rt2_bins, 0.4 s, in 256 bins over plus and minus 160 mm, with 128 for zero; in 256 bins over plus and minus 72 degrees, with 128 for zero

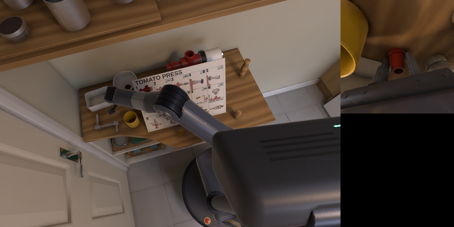R 517 410 24, 24 -24 -94, 70 71 0, 40. Base. Camera -21 281 974, 41 -4 -91, -25 -97 -7

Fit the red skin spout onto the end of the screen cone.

0 128 128 143 128 128 128 186 128 128 128
